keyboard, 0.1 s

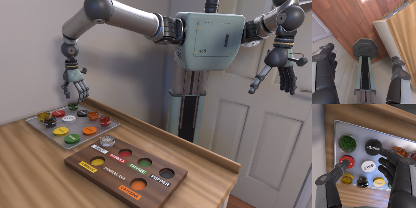R -387 403 992, 0 100 0, 94 0 -33, 68, tips 0 -44 145, 23 41 146, 0 42 146, -23 42 147. L 422 227 717, 0 100 0, -97 0 -23, 126, tips 0 76 145, 23 -74 147, 0 -74 147, -23 -74 147. Base. Camera 502, 2 39 92, 100 -5 0

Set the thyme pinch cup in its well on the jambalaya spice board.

R> a9 w12 q2 x1
